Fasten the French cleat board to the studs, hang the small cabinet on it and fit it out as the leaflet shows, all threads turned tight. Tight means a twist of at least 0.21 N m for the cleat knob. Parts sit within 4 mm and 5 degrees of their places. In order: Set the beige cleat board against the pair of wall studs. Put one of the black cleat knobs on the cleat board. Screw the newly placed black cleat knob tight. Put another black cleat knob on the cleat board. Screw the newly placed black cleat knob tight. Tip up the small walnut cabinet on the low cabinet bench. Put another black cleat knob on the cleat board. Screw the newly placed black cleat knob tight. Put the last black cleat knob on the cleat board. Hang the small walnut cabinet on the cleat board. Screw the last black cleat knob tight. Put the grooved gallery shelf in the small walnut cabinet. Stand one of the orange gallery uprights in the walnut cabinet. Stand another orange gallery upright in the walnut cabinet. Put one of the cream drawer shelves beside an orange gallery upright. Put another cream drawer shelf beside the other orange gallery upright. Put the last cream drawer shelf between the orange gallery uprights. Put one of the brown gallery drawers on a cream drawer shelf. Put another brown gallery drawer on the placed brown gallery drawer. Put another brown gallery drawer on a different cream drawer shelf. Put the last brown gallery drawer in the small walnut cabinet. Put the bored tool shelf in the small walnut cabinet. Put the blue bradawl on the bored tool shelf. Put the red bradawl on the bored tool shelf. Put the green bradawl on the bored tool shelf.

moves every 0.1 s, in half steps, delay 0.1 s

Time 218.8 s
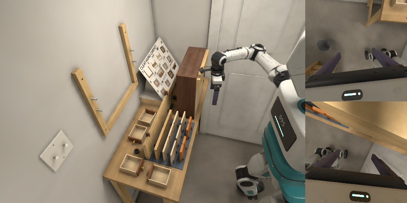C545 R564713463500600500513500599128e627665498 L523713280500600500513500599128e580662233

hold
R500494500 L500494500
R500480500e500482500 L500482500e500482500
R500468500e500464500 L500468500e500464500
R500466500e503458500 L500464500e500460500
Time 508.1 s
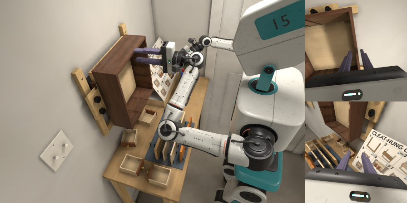C545 R501683496420553473469500595044e628670512 L462612436406500533500400500035e494659365

L506496494501500502500 B473499526
L503498498 B483500517
hold
L492504506
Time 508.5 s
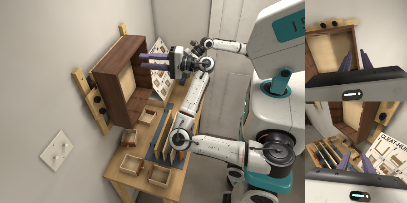C545 R504682485421553468463500593044e628670510 L469611422404499527501400499035e504660354

hold
hold
hold
hold
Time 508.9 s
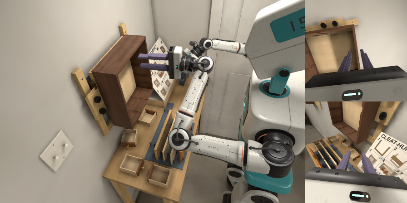C545 R503683486421553468463500593044e628670510 L468611423404499527501400500035e504659354

R497506490503498496482 L497508495494502501500
R493510474505496493500 L497516486487504500500
R489518452510494488500 L492532475477508499500
R487528435514490484500 L489544465468514499500
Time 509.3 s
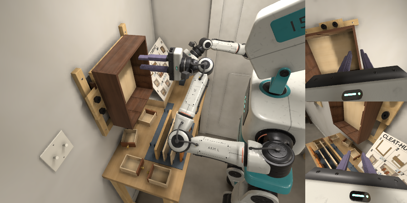C545 R502684483423556468461499592044e625671510 L468613422404500528501400504035e503660352

R484538421518484479500 L486556455460518501500e480524414
R481546411521482476500 L484562447455520501500
R482552408523478475500 L484566447454522502500
R484554409523476475500 L484568447453522504500
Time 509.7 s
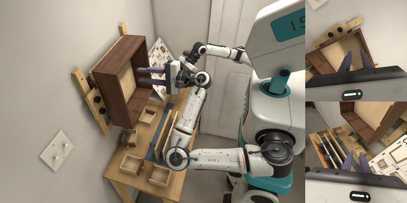C545 R499692467436570469451494587026e608676508 L465624413408510539504405532035e499665335

R488556412525472474500 L484566447454524506500
R491560412525470474500 L486564447455526505500e514508383
R492562414523466475500 L488566446456528507500e524502377
R493564416521464476500 L489566447457530509500
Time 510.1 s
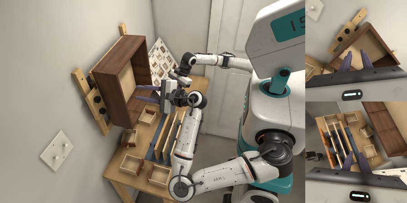C545 R496705447457586472433491574026e584677499 L462639401416521549516423561035e501670310

R494564415518464477500 L487566448457530509500
R498562418517462480500 L486566447458532510500
R500556426514464484500 L488566446461534511500
R501546436511470486500 L489564445462534513500
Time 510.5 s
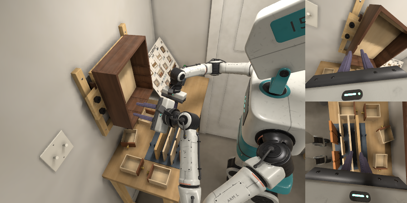C545 R495719429481595477414495551026e566678486 L459654390426533559537447576035e510669285

R499532455506480490500 L489564447464536514500
R500520473504486495500 L489566447464538514500
R501510488 L489566445465538516500
R500504496500498500500 L489562445468538517500
